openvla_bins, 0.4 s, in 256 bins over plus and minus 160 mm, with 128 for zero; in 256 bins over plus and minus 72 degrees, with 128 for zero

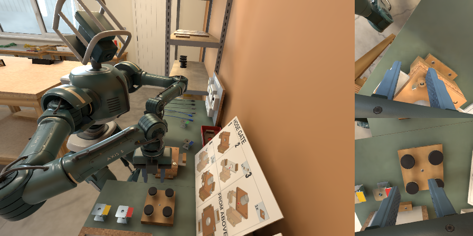R -78 201 532, -5 85 53, 100 3 5, 44. L -109 125 788, -6 85 52, 94 -14 32, 39. Base. Camera 606, 6 -85 -53

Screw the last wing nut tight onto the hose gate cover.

128 128 128 128 128 128 101 141 136 119 128 128 128 92 128 128 128
